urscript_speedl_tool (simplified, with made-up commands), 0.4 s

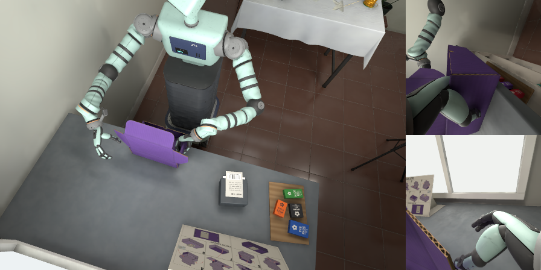R -336 932 379, 72 65 -26, -34 0 -94, 66, tips 13 1 104, 18 79 105, 4 79 105. L -45 1039 419, -17 82 -54, 96 3 -27, 3, tips 6 -28 102, 16 -43 102, 1 -44 103. Base. Camera 1863, 5 90 44, 100 -6 0

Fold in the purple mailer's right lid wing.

right: speedl(in_tool([0.009, -0.112, 0.027, 0.00, 0.00, 0.00]), a=5)
right: rq_move(64)
right: set_thumb([0.001, -0.001, 0.001])
right: set_index([0.000, -0.005, -0.001])
right: set_middle([0.000, -0.004, 0.000])
left: speedl(in_tool([0.000, -0.001, 0.000, 0.00, 0.00, 0.00]), a=5)
left: rq_move(255)
left: set_thumb([0.000, 0.000, 0.000])
left: set_index([0.000, 0.000, 0.000])
left: set_middle([0.000, 0.000, 0.000])
set_base([0.000, 0.000, 0.000])
